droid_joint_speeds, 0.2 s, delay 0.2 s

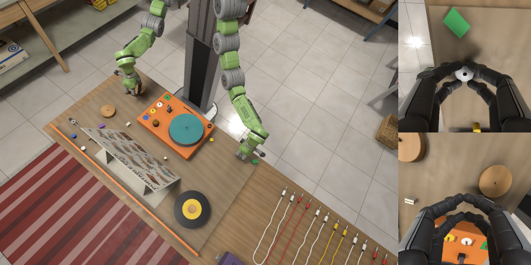R joints -20 -12 62 55 130 134 -49, 480 -52 110, 0 0 -100, -95 -33 0, 0, tips 19 -8 146, 18 5 146, -18 7 146, -18 -6 146. L joints 57 17 27 51 142 116 -95, 355 613 33, 0 0 -100, 100 0 0, 7, tips 19 11 146, 18 -11 146, -18 -12 146, -18 13 146. Torso joints 831. Base. Camera 876 588 1114, -39 -20 -90, -61 78 10

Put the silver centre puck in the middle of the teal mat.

[0.00, 0.00, 0.00, 0.00, 0.00, 0.00, 0.00, 1.00, 0.000, 0.000, 0.000, 0.000, 0.000, 0.000, 0.000, 0.000, 0.000, 0.000, 0.000, 0.000, 0.00, -0.05, 0.12, 0.05, -0.09, 0.17, -0.09, 1.00, -0.002, 0.010, 0.003, 0.000, -0.014, 0.007, 0.000, -0.015, 0.007, 0.000, 0.016, 0.006, 0.000, 0.000, 0.000, 0.00]
